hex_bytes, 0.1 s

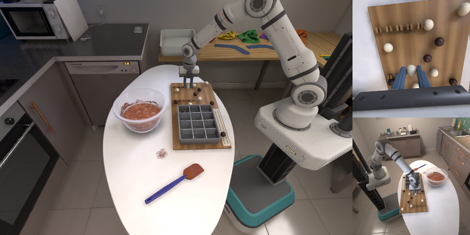R 75 597 914, 0 100 0, 100 0 4, 25. Base. Camera 688, 0 69 73, 100 -1 0

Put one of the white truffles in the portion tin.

6D682E80F800800800C67800800800
